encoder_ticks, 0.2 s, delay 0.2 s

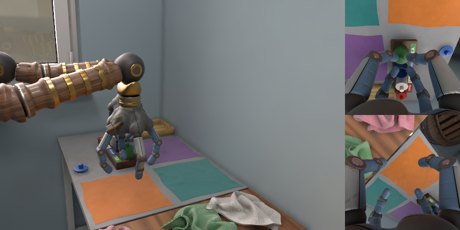R joints -17 11 0 91 0 -102 -81, 602 -80 939, 0 0 -100, -14 99 0, 110, tips 0 -65 179, 65 0 178, 0 65 178, -64 0 179. L joints -2 14 3 82 -1 -96 53, 645 237 898, 0 0 -100, -60 -80 0, 35, tips 0 27 179, 27 0 179, 0 -27 179, -27 0 179. Torso joints 629. Base. Camera 447 -871 1341, 32 90 -30, 95 -33 3
1849,2178,2051,3082,2048,888,1125,110,0,-65,179,65,0,178,0,65,178,-64,0,179,2020,2204,2077,2984,2041,959,2655,35,0,27,179,27,0,179,0,-27,179,-27,0,179,629,0,0,2048

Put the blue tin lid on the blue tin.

1849,2178,2051,3082,2048,888,1125,110,0,-64,179,65,0,178,0,65,178,-64,0,178,2012,2137,2074,3077,2044,932,2665,35,0,28,179,27,0,179,0,-27,179,-27,0,178,629,0,0,2048
